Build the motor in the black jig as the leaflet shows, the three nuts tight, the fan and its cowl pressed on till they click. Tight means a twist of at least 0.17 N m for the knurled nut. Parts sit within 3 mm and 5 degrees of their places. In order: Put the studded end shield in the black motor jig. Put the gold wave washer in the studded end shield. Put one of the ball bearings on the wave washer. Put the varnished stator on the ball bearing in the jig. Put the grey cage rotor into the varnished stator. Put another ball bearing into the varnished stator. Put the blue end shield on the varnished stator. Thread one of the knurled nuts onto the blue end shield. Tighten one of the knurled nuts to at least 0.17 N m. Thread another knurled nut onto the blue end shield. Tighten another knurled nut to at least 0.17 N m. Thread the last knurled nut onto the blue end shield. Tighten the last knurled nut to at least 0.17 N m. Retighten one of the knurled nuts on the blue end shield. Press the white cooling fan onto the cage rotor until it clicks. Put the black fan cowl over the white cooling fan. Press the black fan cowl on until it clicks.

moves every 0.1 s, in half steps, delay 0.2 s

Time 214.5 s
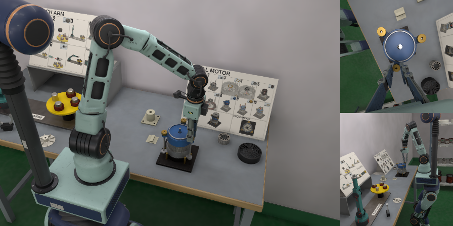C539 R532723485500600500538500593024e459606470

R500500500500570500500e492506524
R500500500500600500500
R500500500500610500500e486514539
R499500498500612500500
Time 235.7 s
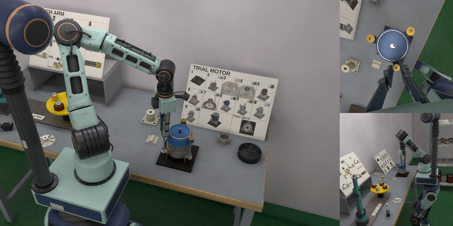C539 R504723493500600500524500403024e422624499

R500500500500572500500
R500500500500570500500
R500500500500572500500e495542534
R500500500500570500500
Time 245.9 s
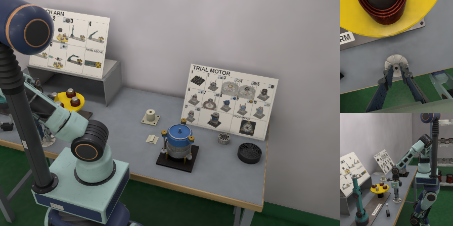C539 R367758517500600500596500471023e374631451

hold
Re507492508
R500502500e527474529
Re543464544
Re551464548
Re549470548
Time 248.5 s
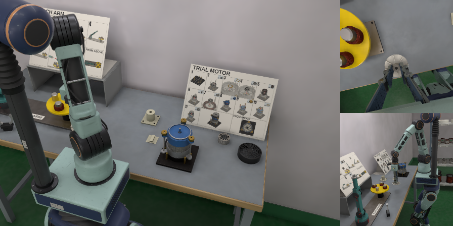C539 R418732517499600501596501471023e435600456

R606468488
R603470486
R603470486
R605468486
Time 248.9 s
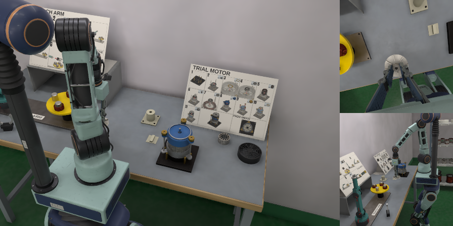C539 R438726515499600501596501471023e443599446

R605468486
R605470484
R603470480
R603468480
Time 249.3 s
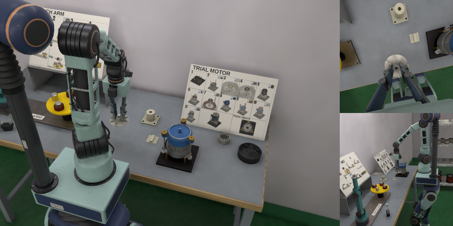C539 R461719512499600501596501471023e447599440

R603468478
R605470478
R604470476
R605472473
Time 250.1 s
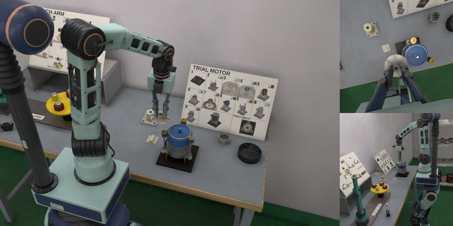C539 R506706502499600501596501471023e449599448

R552526484499500496500e507512561
R525536493
R509532497
R502518499
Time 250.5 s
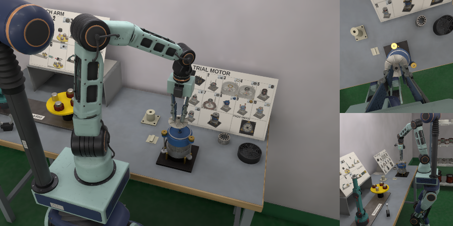C539 R520711497499600500596500471023e450602461

R498506501
R498502501
hold
hold
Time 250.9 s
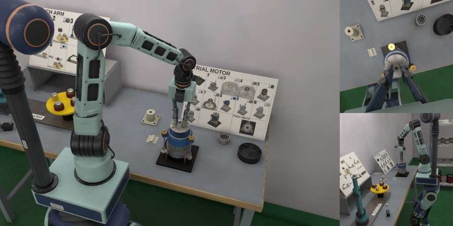C539 R520713497500600500596500471023e451602462

hold
R502508499
R502516499
R502522499
R500524500
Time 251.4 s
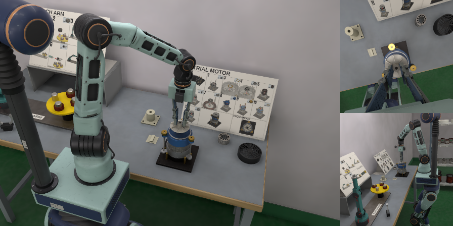C539 R521714497500600500596500471023e451602464

R500526500
R500522500
hold
R500504500
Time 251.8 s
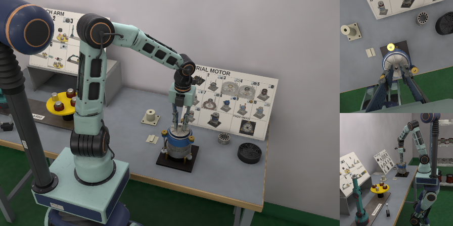C539 R521720497500600500596500471023e452604467

R500502500
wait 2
R500508500
R500514500
R500518500
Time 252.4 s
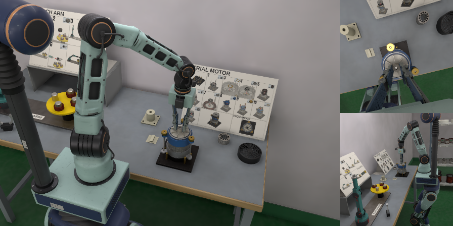C539 R521721497500600500596500471023e453604467

R500522500
R498526501
R500526500
R500526500
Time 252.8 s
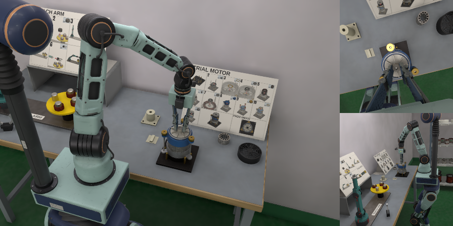C539 R521721497500600501596500471023e453604468

hold
R500518500
R499510498
R499504498
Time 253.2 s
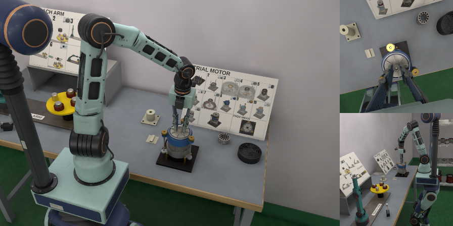C539 R521721497500600501596500471023e453604468

R500500500
R500496500
hold
R500494500
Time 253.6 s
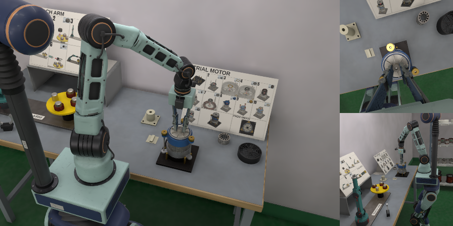C539 R521721497500600500596500471023e453604467

hold
hold
R500494500500500500513
hold
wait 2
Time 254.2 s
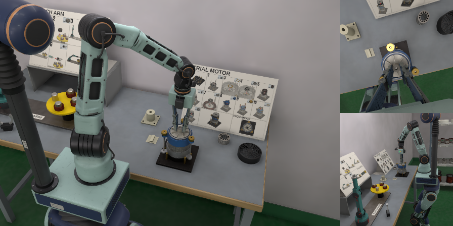C539 R521720497500600500596500471029e453604467

hold
hold
R500494500
R500478500
R511468500500502500500
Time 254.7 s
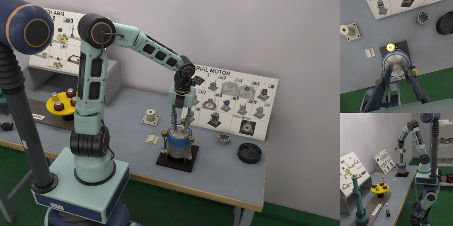C539 R521720497500600500596500471036e452603467

R530464500500504500500
R555476499500504500514
R581492501500506500500
R598510501498508501530e558542579
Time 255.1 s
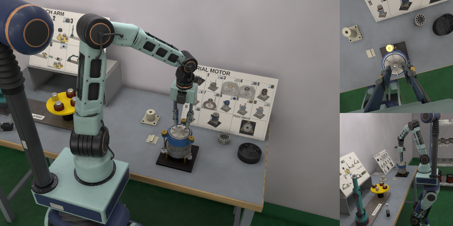C539 R525713497500600500595500470036e454604468

R604520501500508500500e569550575
R603526502499508498526
R602528500501508497500
R601532502501508497530
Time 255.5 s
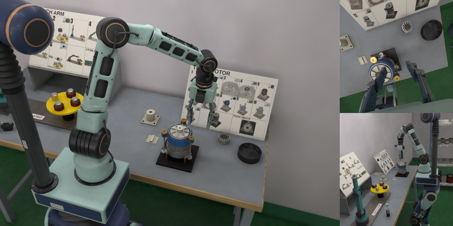C539 R546716498499600500593501464070e469614483

R601532502501508497500
R603532502501508497524
R601532502501508497500
R601536502501508497500
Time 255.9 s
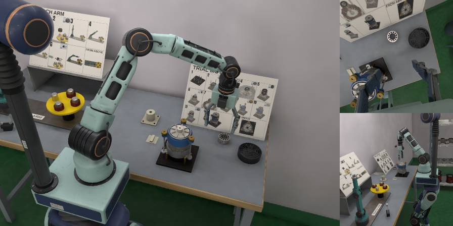C539 R570724498499600500591501458109e488628488

R599540503501508497500
R594548502501510496500e580590491
R588558503501508496500e576598486
R569564503501506497500
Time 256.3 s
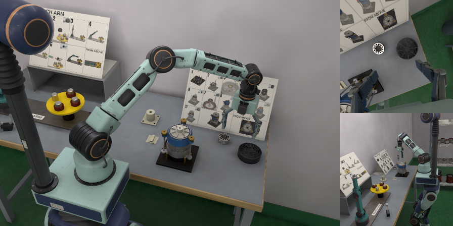C539 R589731499498600500589501453121e507647487

R541570502501506497500
R520566503
R508554504
R503540501
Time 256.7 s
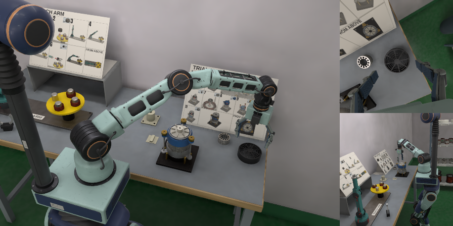C539 R601746499499600499586501449121e517663484

R501522502
R501508502
hold
hold
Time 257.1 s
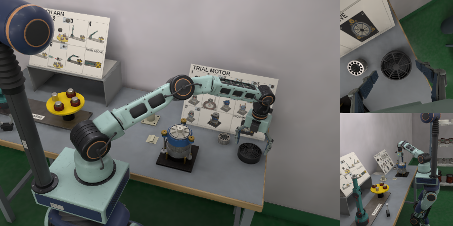C539 R602753499500600500586500449121e517665484

hold
hold
hold
R498512501500504500500
R497524499
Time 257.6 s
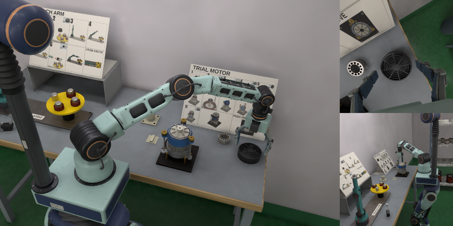C539 R602753499500600500586500449121e517665484

R498530501500504500500
R500526500
R500522500
R500514500
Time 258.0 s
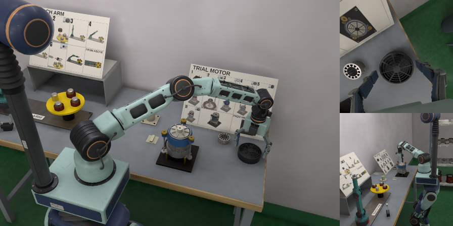C539 R601759499500600500585500447121e517667485

R502508499
R500504500
R500502500
hold
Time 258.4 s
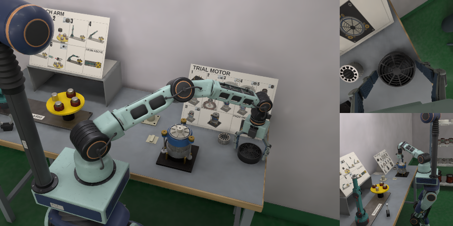C539 R601761499500600500585500447121e518668485

R500500500500500500473
hold
hold
hold
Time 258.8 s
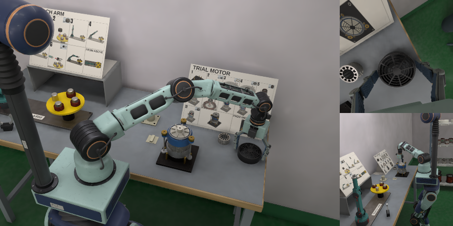C539 R601761499500600500585500447109e518668485

hold
hold
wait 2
R500480500
R500458500
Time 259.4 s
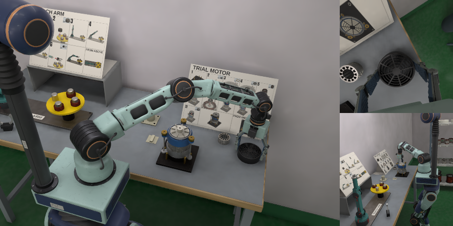C539 R601761499500600500585500447104e518668485

R498430501
R491418499500498500500
R472414499500494500500e466436512
R446422498501494502500e447420523
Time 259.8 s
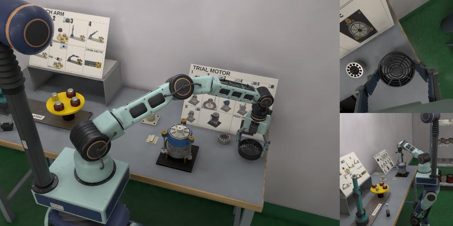C539 R601750499500600500585500447104e515660485

R423430500499492503500
R410438498498492501500
R404446498498492501500
R399450498499490503500
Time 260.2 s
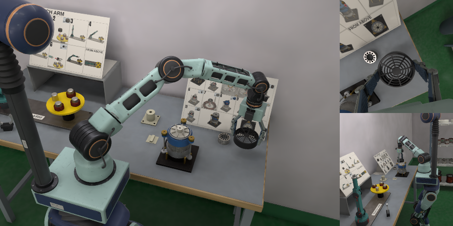C539 R588734499501600501588500452104e500641489

R397454498499490503500
R397456498499490503500
R399458498499492503500e417440483
R397458498499492503500
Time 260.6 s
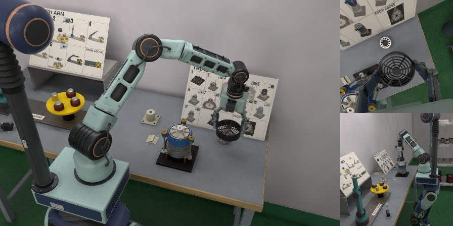C539 R567723498501600501591499458104e481622487

R396458499497492503500
R396460499497490503500
R397468498499490503500
R397476498499492503500
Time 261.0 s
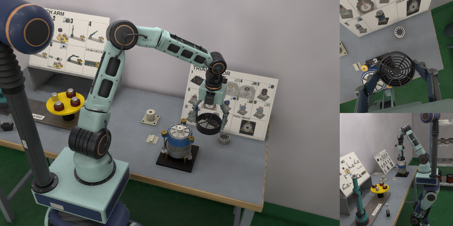C539 R545714498501600500593499464104e462609478

R410490498499494503500
R432508501499494503500
R460526501
R483534500499498503500
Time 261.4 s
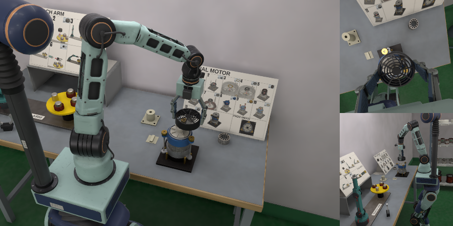C539 R524710497501600500595499469104e451602463

R496526499
R498514501
hold
hold
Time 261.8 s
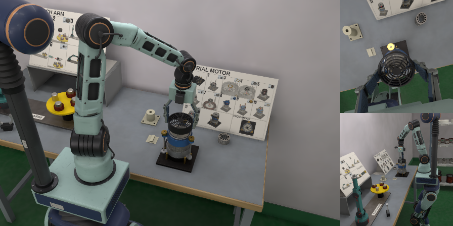C539 R521716497499600500596500471104e452603465

hold
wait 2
R503508501
R504516501
R502522499
